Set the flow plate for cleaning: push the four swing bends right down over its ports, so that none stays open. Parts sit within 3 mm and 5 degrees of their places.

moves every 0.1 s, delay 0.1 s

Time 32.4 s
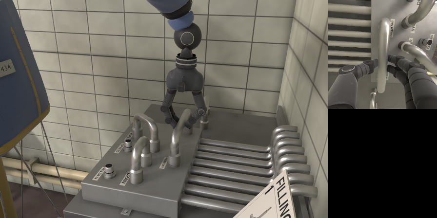C524 R516598456498600501404498526018t500480675i515521677m485521678e468464369

R500499501t500507497i500493498m500493498
R500498502t500499500i500501500m500501500
R500495503t500498500i500502500m500502500
R502486509t500497500i500503500m500503500
R505478517t500496500i500503500m500503500
R511476532500499500500t500487500i500511499m500511499e505490528
R515481545t500485501i500514500m500514500e511493541
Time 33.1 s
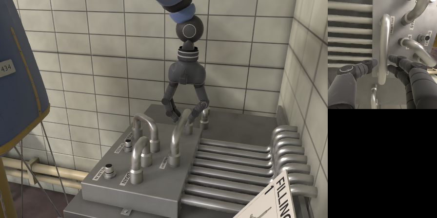C524 R518592461498600501404498526028t500475676i515525678m485525678e467462372

R518487553499498499500i500511500m500511500
R519492553
R519495554500498499500
R518496554t500499500e514507550
R518498554500499499500t500499500e512507552
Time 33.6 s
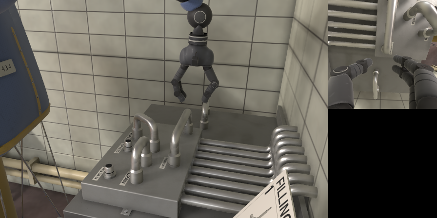C524 R527587485498600500403498524054t500462677i515538678m485538678e474461396

R519498555500499499500e510509553
R518500555500498499500e509512553
R518501554e507513553
R519504553501498498500e507516553
R518509552e506519553
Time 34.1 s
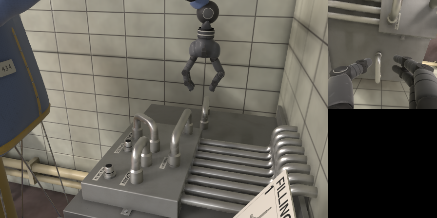C524 R538588516498600500402498521055t500461677i515538678m485538678e479465425

R516519548500499498500e507526551
R514526542500499498500e508530546
R509529527e508528529
R504526513501499499500
R500516502
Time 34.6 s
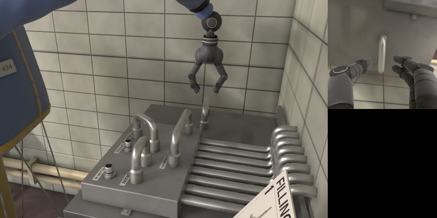C524 R545599536499600500402499519055t500461677i515538678m485538678e481476449

hold
R499499499500500499500
hold
R499500501t500504500i500496500m500496500
R500506501t500505500
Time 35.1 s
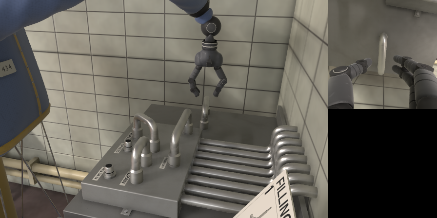C524 R545602536500600500402500518054t500461677i515538678m485538678e483479449

R500513501t500505500i500496500m500495500
R500520501t500505500i500496500m500495500
R500522501t500505500i500496500m500495500
R499519500t500505500i500496500m500496500
R499514500t500505500i500496500m500496500
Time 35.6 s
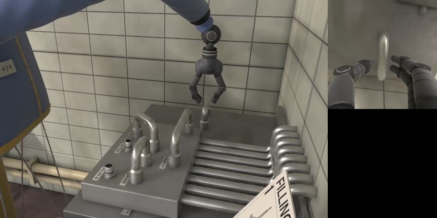C524 R546611537500600500402500518039t500469677i515531678m485530678e485484450

R499507500t500505500i500496500m500496500
Rt500505500i500496500m500496500
Rt500505500i500496500m500496500
Rt500505500i500496500m500496500
Rt500505500i500496500m500496500
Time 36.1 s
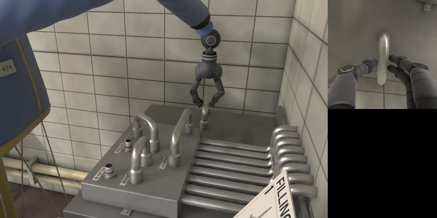C524 R546614537500600500402500518026t500477677i515526678m485525678e486487450

Rt500501500i500496500m500496500
Ri500496500m500501500
Rt500507498i500497499m500496499
Rt500520492i500489496m500487495
Rt500530486i500480492m500478492
Rt500531483i500476490m500476490
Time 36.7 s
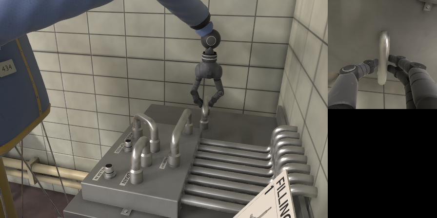C524 R546614537500600500402500518020t500480677i515522678m485522678e486487450

Rt500530484m500475490
R498497499
Rt500529485
R498497499i500475490
hold
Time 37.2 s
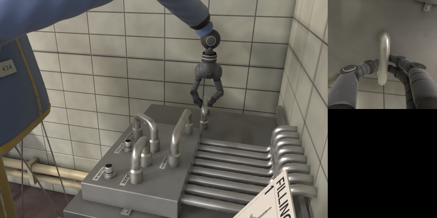C524 R546614536500600500402500518018t500482676i515522677m485522678e486487450

hold
hold
R499486500
R499474500
R499459500
R497449499e488473502
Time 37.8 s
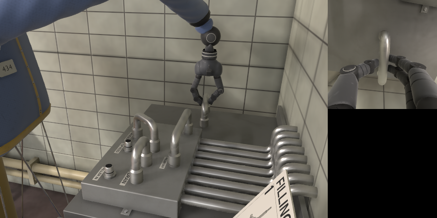C524 R546611536500600500402500518018t500482676i515522677m485522678e485484449

R496443496500501500500e485468499
R492444493
R487448487500501500500
R483451481
R477457473
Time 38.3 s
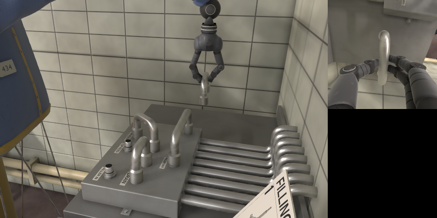C524 R543584533501600500402501519018t500482676i515522677m485522678e477467445

R471464469500501501500
R468474464e489477459
R466481462499501501500e489480457
R464487460e491485454
R464492460500501501500e492490452
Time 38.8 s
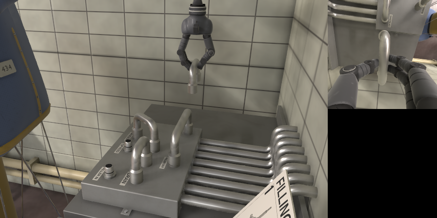C524 R529568516501600500402501521018t500482676i515522677m485522678e471453423

R463496459500501501500e491492452
R463498460e490494454
R463499460499501501500e489496455
R463499460e488497456
R463499460e486498455
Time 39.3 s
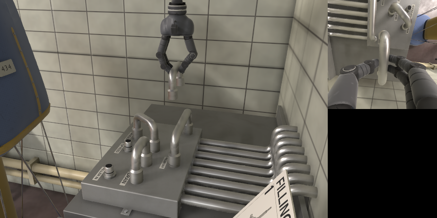C524 R512566497501600500402501522018t500482676i515522677m485522678e465448397

R463498461e485498455
R463499460500501501500e483499455
R463498460e481499456
R463498460e479501456
R463498461499501501500e478502457
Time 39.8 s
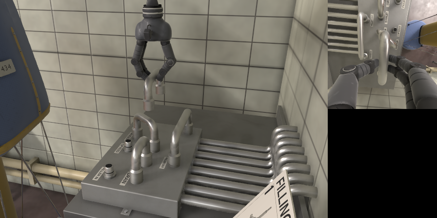C524 R492566473502600500403501524018t500482676i515522677m485522678e455446373

R464499460e476503457
R464499460e474504457
R464502461500501501500e474506457
R466508464e478509461
R476523475e495516474
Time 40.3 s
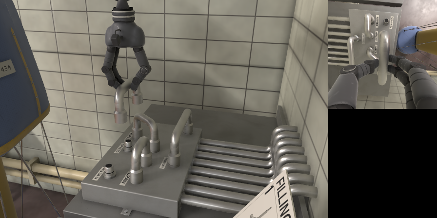C524 R474567452502600500403501525018t500482676i515522677m485522678e442447351

R487537487499501501500t500528486i500475489m500474489e512522489
R496537497e519521499
R498528501e515516500
R498513501e507509499
R497503500500500500500e502505497
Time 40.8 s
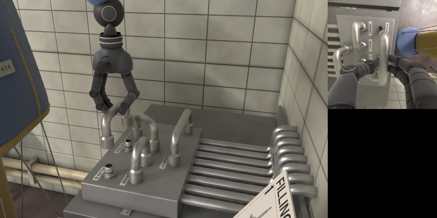C524 R467582445501600500404501526017t500482676i515522677m485522677e446455345

Re499502496
hold
hold
hold
R500498502
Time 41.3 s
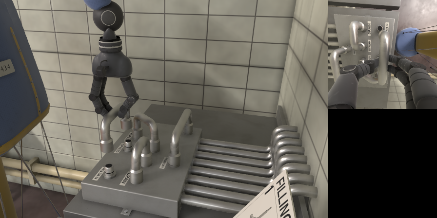C524 R467584444501600500404501526017t500482676i515522677m485522677e446456345

R500498503
hold
hold
hold
R502499491500500501500
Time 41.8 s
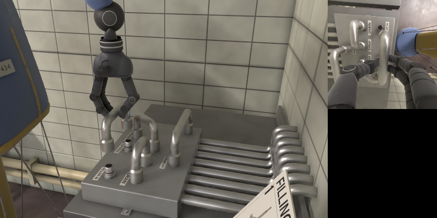C524 R467584445501600500404501526017t500482676i515522677m485522677e447456346

R505502481501500502500
R505508477501501503500
R504511482
R503511491500500501500e500510492
R501508499
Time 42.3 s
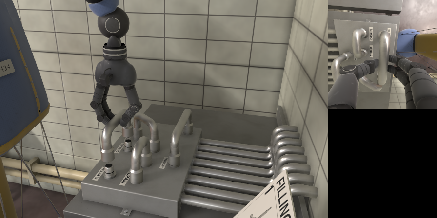C524 R469588436497600501404497527017t500482676i515522677m485522677e445462337

R499507502
R498508501
R498510500
R499512501
R500512502
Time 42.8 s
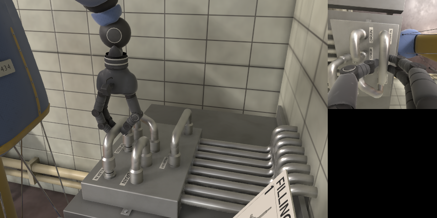C524 R470593436497600501404497527017t500482676i515522677m485522677e447465337

R499509502
R499504501
R499500501
hold
hold
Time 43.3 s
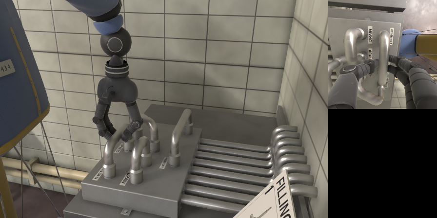C524 R470598436497600501404497527017t500482676i515522677m485522677e450468338

Rt500521491i500480493m500480493
Rt500507497i500493498m500493498
R499497501t500499500i500501500m500501500
R500494501t500498500i500502500m500502500
R500486501t500498500i500503500m500503500e491492498
R500476501t500497500i500503500m500503500
R499465501t500485500i500512500m500512500
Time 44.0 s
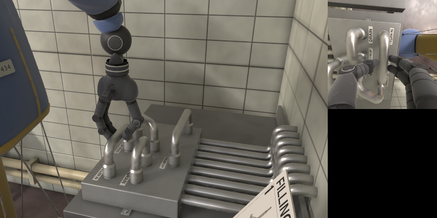C524 R470596436497600501404497527024t500479676i515525678m485525678e448466337

R499457501t500483500i500514500m500513500e477480495
R499454501t500487500i500509500m500509500e476478497
R499456502e477480497
R499464502
R500474501
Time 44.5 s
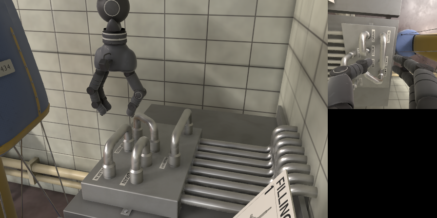C524 R470575435497600501404497527054t500462676i515538678m485538678e437455336

R500486501
R499495501
hold
hold
hold
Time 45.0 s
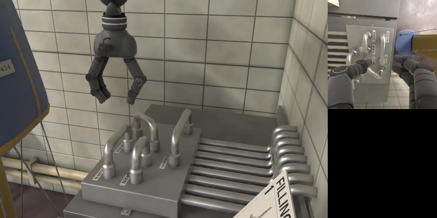C524 R470568435497600501404497527054t500461676i515538678m485538678e433452336

hold
R498499501
hold
hold
hold
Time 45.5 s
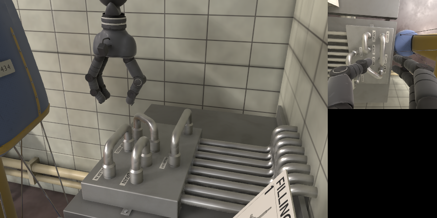C524 R470568435497600501404497527054t500461676i515538678m485538678e433452336

hold
hold
hold
hold
hold
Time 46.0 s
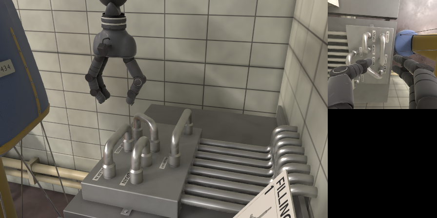C524 R470568435497600501404497527054t500461676i515538678m485538678e433452336

done
